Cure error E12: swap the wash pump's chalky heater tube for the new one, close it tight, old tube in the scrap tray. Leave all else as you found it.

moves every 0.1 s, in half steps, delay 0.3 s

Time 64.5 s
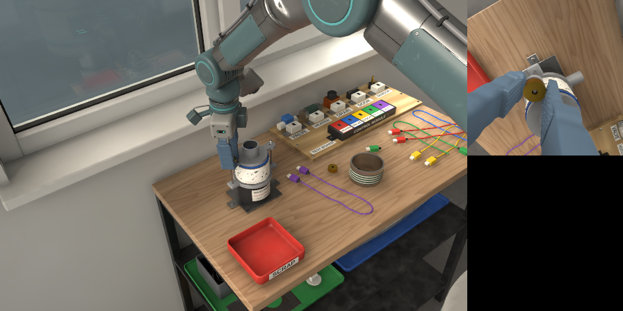C537 R489659456500600509506491599025e537541387

R490496491501376502500
R490496488501374503500
R493496486500374503500
R498496484500376503500
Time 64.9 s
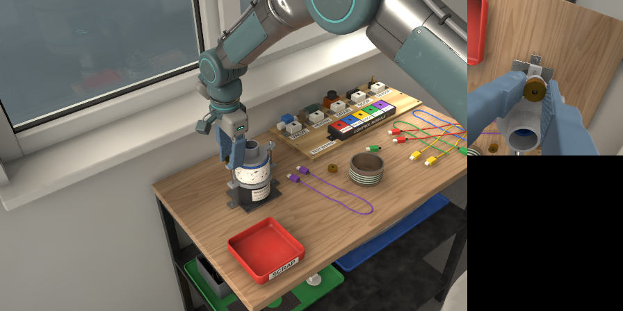C537 R486659455494600506431491571025e538540387

R500496485502376504500
R503496483501376504500
R506496484500376504500
R510496486498376501500
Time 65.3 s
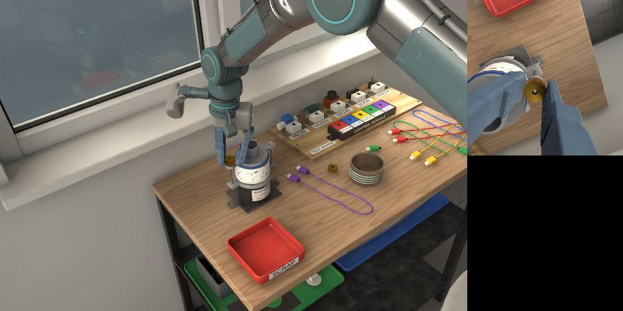C537 R485659452491600499401491491025e538541388

R513496488497376501500
R515496491499376502500
R515496493498376501500
R516496497498376501500
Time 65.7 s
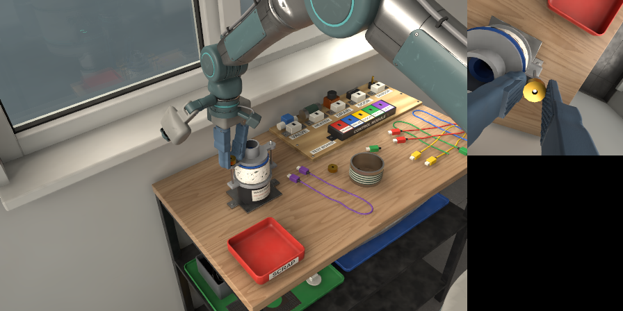C537 R487659450495600493444491418025e538543389

R516496500498376500500
R516496504500376500500
R515498505500376500500
R514498509500376500500
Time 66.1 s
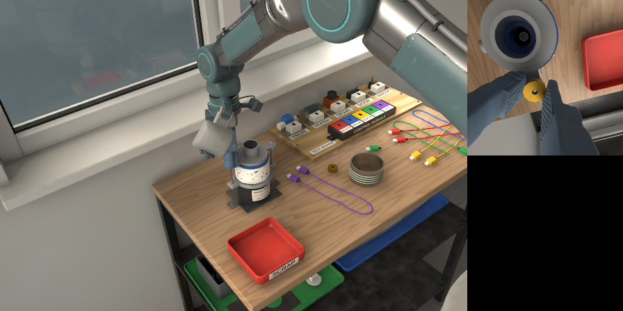C537 R489659449502600491528491404025e537544389

R511498511500376500500
R507498512502376499500
R505498513502380499500
R503498512500398500500
